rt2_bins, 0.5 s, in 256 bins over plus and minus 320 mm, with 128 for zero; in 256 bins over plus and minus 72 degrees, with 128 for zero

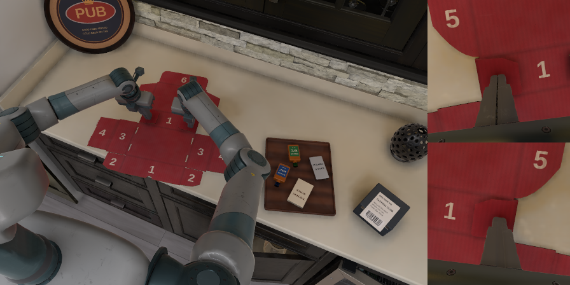R 733 20 22, 19 12 -97, 6 -99 -11, 0. L 726 195 22, 20 -10 -97, 2 -99 11, 0. Base. Camera 14 -276 1151, 50 14 -85, 26 -96 -1

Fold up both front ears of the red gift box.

0 109 97 134 118 127 125 255 107 159 133 137 128 130 245 128 128 128
